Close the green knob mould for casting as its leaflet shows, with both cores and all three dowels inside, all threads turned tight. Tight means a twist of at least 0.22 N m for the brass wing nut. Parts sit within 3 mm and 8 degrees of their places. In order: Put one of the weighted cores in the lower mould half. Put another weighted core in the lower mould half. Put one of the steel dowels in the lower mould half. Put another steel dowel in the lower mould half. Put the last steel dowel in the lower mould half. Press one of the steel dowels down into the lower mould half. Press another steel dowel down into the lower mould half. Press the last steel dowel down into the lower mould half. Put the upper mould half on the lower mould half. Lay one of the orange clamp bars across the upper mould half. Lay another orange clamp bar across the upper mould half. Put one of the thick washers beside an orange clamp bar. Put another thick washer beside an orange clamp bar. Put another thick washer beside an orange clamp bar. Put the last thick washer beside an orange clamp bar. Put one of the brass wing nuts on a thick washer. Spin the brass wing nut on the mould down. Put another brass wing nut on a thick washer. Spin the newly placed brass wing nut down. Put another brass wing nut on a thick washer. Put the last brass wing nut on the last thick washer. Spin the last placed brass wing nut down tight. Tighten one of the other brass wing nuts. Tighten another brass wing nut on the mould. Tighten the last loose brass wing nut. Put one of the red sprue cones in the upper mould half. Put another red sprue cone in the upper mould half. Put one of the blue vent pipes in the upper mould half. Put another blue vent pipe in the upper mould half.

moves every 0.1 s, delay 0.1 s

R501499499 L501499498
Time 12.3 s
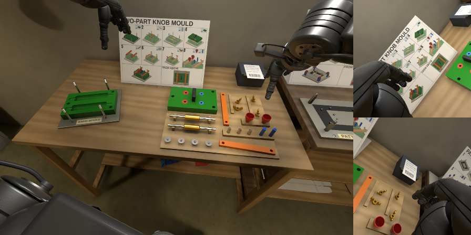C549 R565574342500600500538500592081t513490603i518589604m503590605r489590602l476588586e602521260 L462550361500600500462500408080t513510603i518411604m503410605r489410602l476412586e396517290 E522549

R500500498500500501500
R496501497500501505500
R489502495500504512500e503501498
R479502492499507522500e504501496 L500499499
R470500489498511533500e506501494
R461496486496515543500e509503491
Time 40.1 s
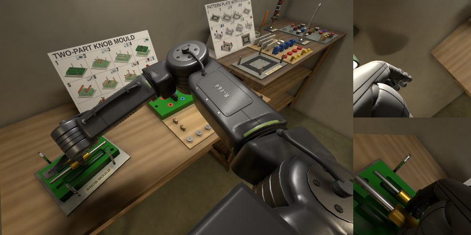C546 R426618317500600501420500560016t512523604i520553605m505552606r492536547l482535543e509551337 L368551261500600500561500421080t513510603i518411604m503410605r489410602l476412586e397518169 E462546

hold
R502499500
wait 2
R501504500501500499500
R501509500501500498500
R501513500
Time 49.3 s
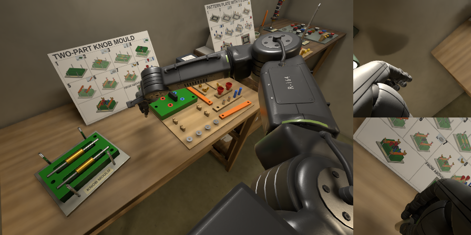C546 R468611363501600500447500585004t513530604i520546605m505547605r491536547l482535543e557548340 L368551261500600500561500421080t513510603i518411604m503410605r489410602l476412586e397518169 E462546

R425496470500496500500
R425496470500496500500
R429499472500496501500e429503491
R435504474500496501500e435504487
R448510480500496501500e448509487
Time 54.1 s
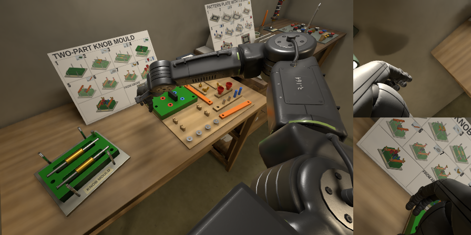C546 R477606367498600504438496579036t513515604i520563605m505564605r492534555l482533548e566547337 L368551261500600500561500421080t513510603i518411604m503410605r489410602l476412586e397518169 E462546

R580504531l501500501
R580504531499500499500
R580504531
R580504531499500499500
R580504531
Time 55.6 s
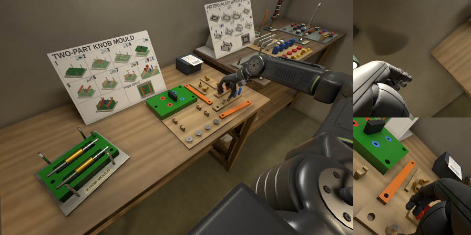C546 R557618399500600500438500579036t513515604i520563605m505564605r492534556l482533550e598559314 L367551261500600500561500421080t513510603i518411604m503410605r489410602l476412586e397518169 E462546

hold
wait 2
R499499498
R498499497
hold
hold
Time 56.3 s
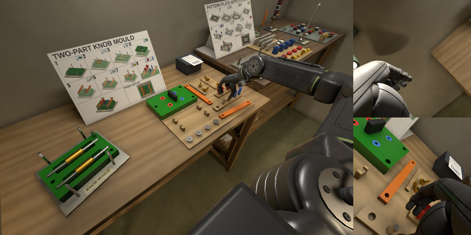C546 R556618399500600500438500579036t513515604i520563605m505564605r492534556l482533550e599559314 L367551261500600500561500421080t513510603i518411604m503410605r489410602l476412586e397518169 E462546

R500499499
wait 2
R500508499500501500500t500505500i500496500m500495500
R501516499
R501521499i500496500m500495500
R501520499t500504500i500496500m500495500
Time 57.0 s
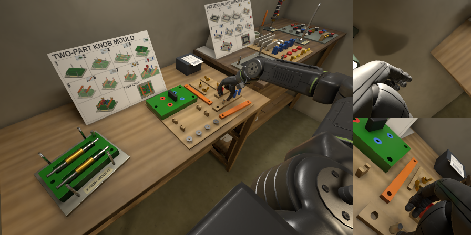C546 R556621399500600500439500579028t513519604i520560605m505559605r492534556l482533550e598559315 L367551261500600500561500421080t513510603i518411604m503410605r489410602l476412586e397518169 E462546

R500515499i500496500m500495500
R500510499t500504500i500496500m500495500
Rt500504500i500496500m500495500
R500502498t500504500i500496500m500495500
R500500499t500504500i500496500m500495500
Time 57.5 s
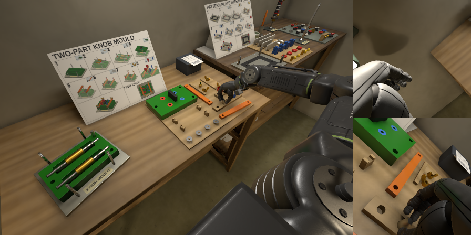C546 R556627399500600500439500579016t513524604i520554605m505552605r492534556l482533550e597559316 L367551261500600500561500421080t513510603i518411604m503410605r489410602l476412586e397518169 E462546

Rt500504500i500496500m500495500
Rt499504500i500496500m500495500
Rt499504500i500495500m500495500
Rt499500500i500495500m501500500
Ri500495500m500501499
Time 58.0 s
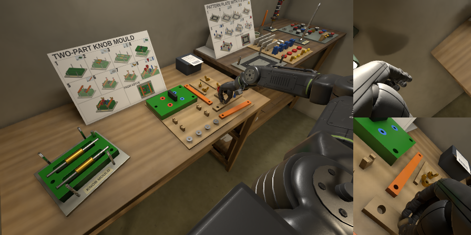C546 R556627399500600500439500579007t513528605i520548605m505547606r492534556l482533550e597559316 L367551261500600500561500421080t513510603i518411604m503410605r489410602l476412586e397518169 E462546

R500491499500499500500t500504499i500499500m500497499
R500476498t501510497i499499499m500494498r500500499
R490463492t502512497i499498499r500500497l500500498
R473457481500498500500t501511497i499497498
R454463469500497500500i499495498m499494497
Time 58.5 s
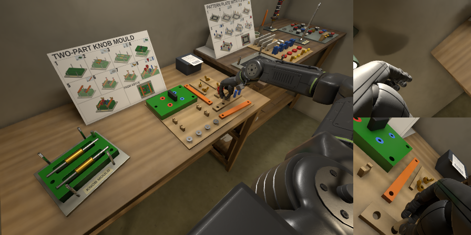C546 R555619398500600500438500579005t513529605i520547606m506546606r492534554l482533548e598559314 L367551261500600500561500421080t513510603i518411604m503410605r489410602l476412586e397518169 E462546

R440475461500497500500t500511497i499494498m499493497r500500498l501500498
R433487456500497500500t500512496r500500498
R430494454500497501500t500513496i498494498r500500498l501501498
R429497453500496501500r500500498l500500498
R429497452500496501500r500500498l500500498
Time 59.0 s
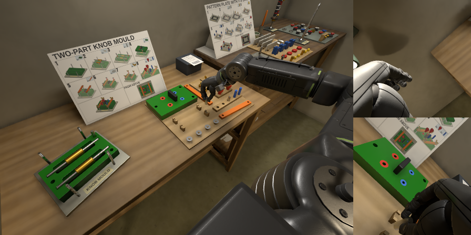C546 R530611382501600500435500576004t513530605i520547606m506546606r492534551l483533546e599558313 L367551261500600500561500421080t513510603i518411604m503410605r489410602l476412586e397518169 E462546

R429497452500496501500m499493496r500500498l500500498
R430497452499496501500e470490530 Le500500499
R430497453
R430496454500497500500r500501499l500501499
R431497454500497500500
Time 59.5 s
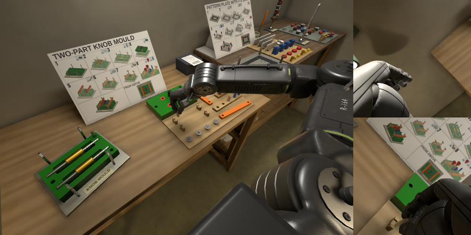C546 R500610363500600500431500573004t513530605i519547606m505545605r492533549l482533543e590555324 L367551261500600500561500421080t513510603i518411604m503410605r489410602l476412586e397518169 E462546

R430497454500496500500e437485536
R431497454e430485532
R430496453500497501500m500494497r500501499l500501500e426486528
R431496453500497501500e420490521
R431496453500496501500e420493515
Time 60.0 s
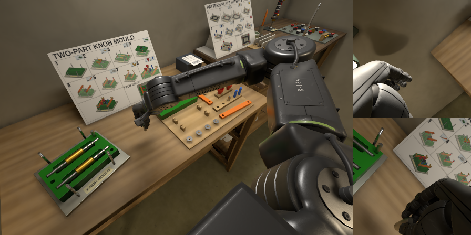C546 R470609344501600501428500570004t513530605i519547606m505545605r492535547l482535543e564549338 L368551261500600500561500421080t513510603i518411604m503410605r489410602l476412586e397518169 E462546

R431497453499496501500e417494507
R431497454500496501500e418496500
R431497454500497501500e417497492
R431497454500497501500e419500485
R431496454500497501500t499512495r499501500e422500478
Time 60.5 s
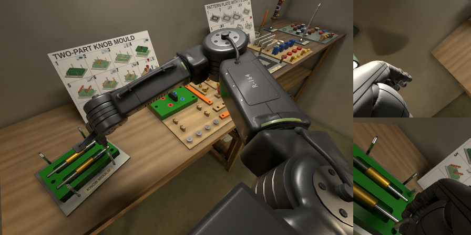C546 R441608325501600501425500566004t513530605i519547606m505545605r492535547l482535543e529546341 L368551261500600500561500421080t513510603i518411604m503410605r489410602l476412586e397518169 E462546

R431496454500496501500
R435501457500496501500
R441508461
R455517470500497501500e455514472
R471524481500497501500
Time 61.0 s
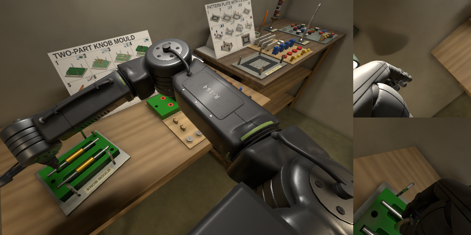C546 R415608308501600501422500562004t513530604i519547606m505545605r491536547l482535543e499548331 L368551261500600500561500421080t513510603i518411604m503410605r489410602l476412586e398518169 E462546

R485522491500497501500
R495515498
hold
hold
hold
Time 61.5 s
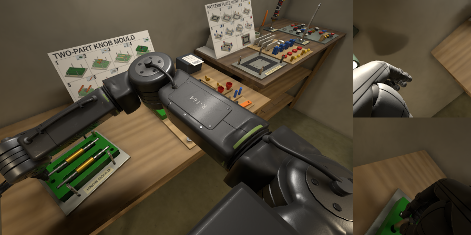C546 R407616303500600500420500560004t513530604i519547606m505545605r491536547l482535543e491552325 L368551261500600500561500421080t513510603i518411604m503410605r489410602l476412586e398518169 E462546

hold
hold
hold
R503499501
hold
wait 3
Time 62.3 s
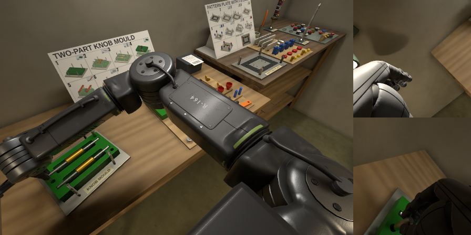C546 R407616304500600500420500560004t513530604i519547606m505545605r491536547l482535543e491553326 L368551261500600500561500421080t513510603i518411604m503410605r489410602l476412586e398518169 E462546

R501501500504500502500
R501503500507500504500
R501507500507500504500
R501510500
R502511499t499512497i499493497m500494498
R501510499
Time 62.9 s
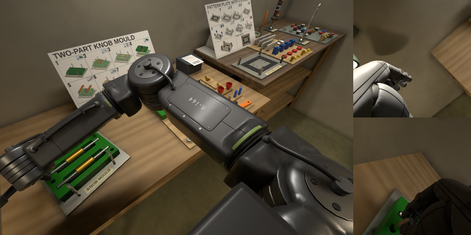C546 R407617304497600507420493560004t513530604i519547606m505545605r491536547l482535543e490554325 L368551261500600500561500421080t513510603i518411604m503410605r489410602l476412586e398518169 E462546

R501508500
R501505500
R502504500i499495498
hold
hold
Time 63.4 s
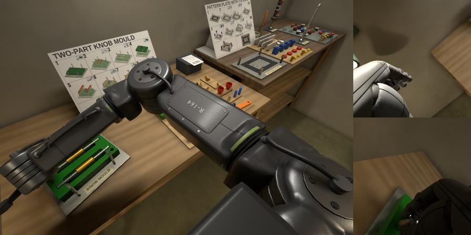C546 R407621304496600507420493560004t512529605i520546605m506546606r491536547l482535543e490556325 L368551261500600500561500421080t513510603i518411604m503410605r489410602l476412586e397518169 E462546

hold
R501500500t500506498i499498499m499496498
R502499500t501500500i499500500m500499500
R502498500t500499500i500501500m500501500
Rt500499500i500502500m500502500
R502496500t500498500i500502500m500502500
R501491500t500497500i500502500m500503500
R502475500t500493499i500508500m500510499r500500501l500498502e502484501
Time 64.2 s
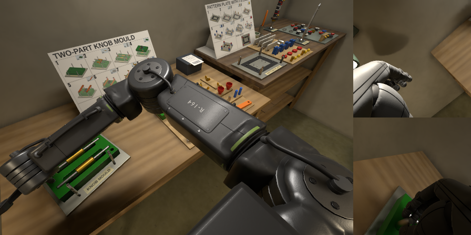C546 R407620304496600507420493560009t512527605i520549605m505548606r491536547l482535543e490556325 L368551261500600500561500421080t513510603i518411604m503410605r489410602l476412586e398518169 E462546

R505460502t501489499i500513500m500514499r500498505l500499502e507474504
R518451511i500513500m500513499r500499504l500498505
R535453522499500500500i500508500m500507500l500500503e538468523
R552468534t500498500r500500502e553467528
R563484541l501500501e564475530
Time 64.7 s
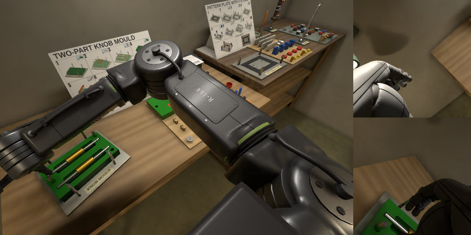C546 R412606307496600507420493560035t513516604i520563605m505563605r491535552l481533547e496546329 L368551261500600500561500421080t513510603i518411604m503410605r489410602l476412586e398518169 E462546

R569497544499500499500r500500502l501500501e571484528
R570502545l500500501e576495525
R571503544r500500502l500500501e581507521
R571504544499500499500l500500501e583511514
R571504545e584512506
